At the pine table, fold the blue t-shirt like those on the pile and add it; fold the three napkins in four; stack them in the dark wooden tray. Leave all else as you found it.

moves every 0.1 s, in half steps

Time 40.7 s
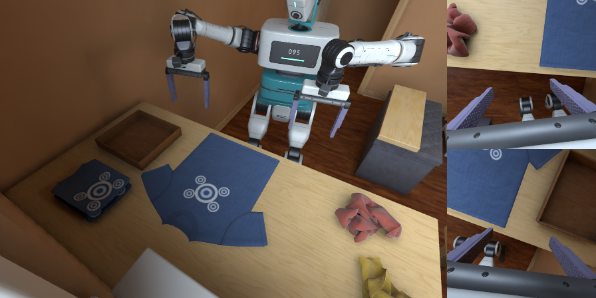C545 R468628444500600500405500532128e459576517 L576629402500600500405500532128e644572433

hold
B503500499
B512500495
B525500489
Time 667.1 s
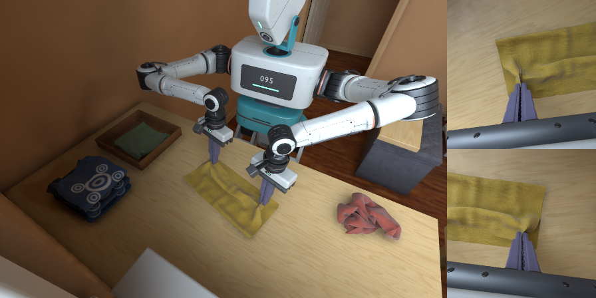C545 R491662396495600495431500572002e434600444 L534662352496600496431500572002e607569361

hold
hold
R502502501 L501502503500498500500
R503506504500498500500 L503506506
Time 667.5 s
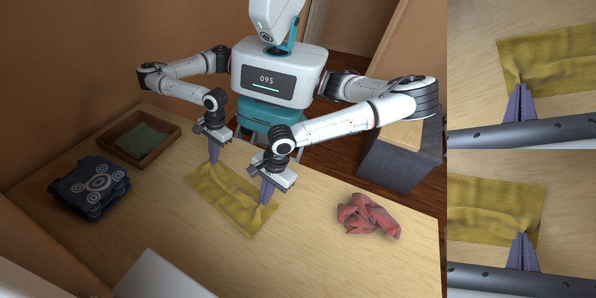C545 R491662396495600495431500572002e434600444 L534663353496600496430500572002e607569361

R502514508 L504512509501498498500
R502518508503498499500 L505518512
R502522508503496499500 L503522511503498499500
R503522506 L502524508e494502499
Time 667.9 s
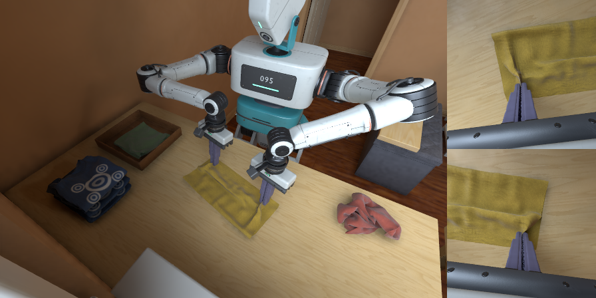C545 R492667398496600496429500570002e434602444 L535667355497600498429500571002e606570361

R503520504 L503520506500498500500e494500499
R501516503 L503516504
R501516503 L500512500
R500510500 L500508500
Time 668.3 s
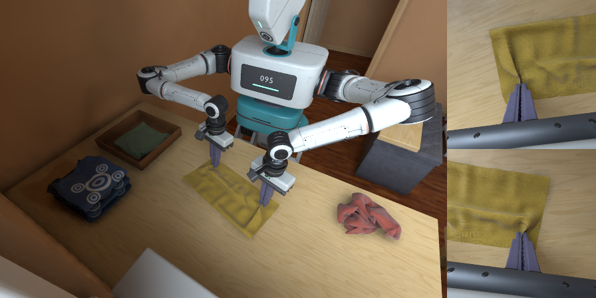C545 R492670398496600496429500570002e434604444 L535670356497600497429500570002e605571360

R500504500 L500504500
hold
hold
R500504500501500498511 L500504500500500500511
hold
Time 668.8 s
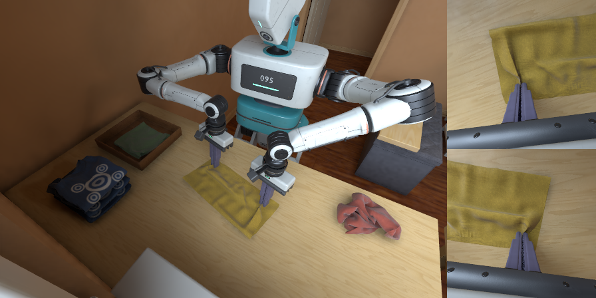C545 R492670398497600496429500570002e433604444 L535670356497600497429500570004e605571360

hold
hold
hold
hold
R499502502500500500508 L503504499501500498508
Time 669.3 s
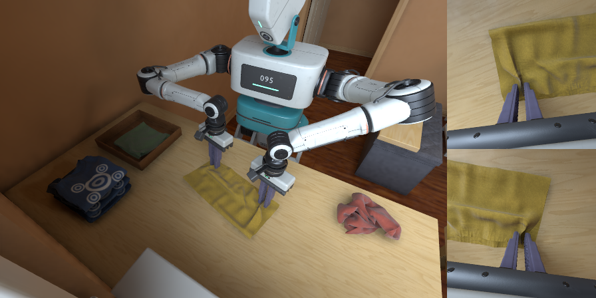C545 R492670398497600496429500570013e433604445 L535670356497600497429500570013e605571360

R496502503 L505504496
R493502505500500500508 L506504494500500500508
R492502507 L508504493
R494502508502500501505 L509504491500500500506e514512496
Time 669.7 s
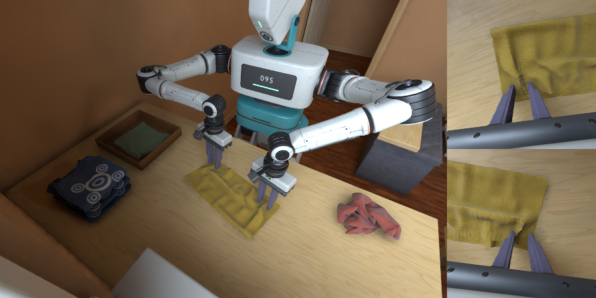C545 R491670399497600496429501570029e432604446 L536670355497600497429500570029e606571360

R494502508 L509504491
R492502507 L509504491
R492502507 L508504493
R494502506 L506504494
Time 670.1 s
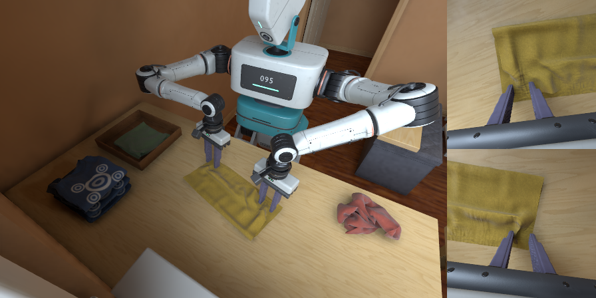C545 R490670401497600496429500570034e431604448 L538670353497600497429500570034e608573360

hold
hold
hold
R500490500 L501492498
